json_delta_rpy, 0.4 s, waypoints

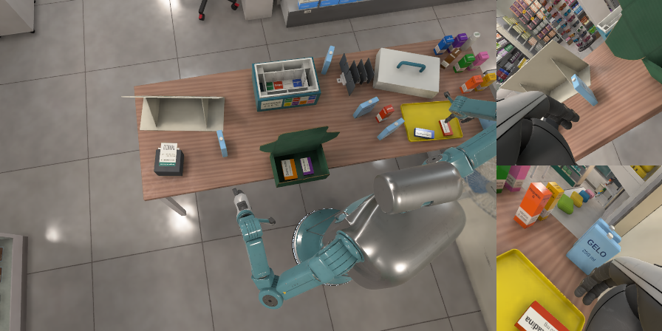R 152 -701 881, 0 0 -100, -49 -87 0, 62, tips 15 8 124, 21 86 125, 4 86 125. L 418 361 981, 8 -3 -100, -96 26 -8, 96, tips 15 12 123, 21 -106 124, 4 -106 125. Base. Camera 221 487 2278, 23 -18 -96, -60 -80 0

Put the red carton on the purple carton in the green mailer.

{"right": {"position": {"x": -9.4, "y": -10.0, "z": -75.1}, "rotation": {"roll": 0.1, "pitch": 0.0, "yaw": 0.5}, "grip": 0.63, "thumb": {"thumb_x": 0.0, "thumb_y": 1.0, "thumb_z": 0.0}, "index": {"index_x": 0.0, "index_y": -1.0, "index_z": 0.0}, "middle": {"middle_x": 0.0, "middle_y": -1.0, "middle_z": 0.0}}, "left": {"position": {"x": 0.2, "y": 0.2, "z": -0.3}, "thumb": {"thumb_x": 0.1, "thumb_y": 0.0, "thumb_z": 0.1}, "index": {"index_x": -0.3, "index_y": 0.5, "index_z": 0.2}, "middle": {"middle_x": 0.0, "middle_y": -0.2, "middle_z": 0.0}}, "base": {"forward": 0.0, "left": 0.2, "turn_left": 0.0}}
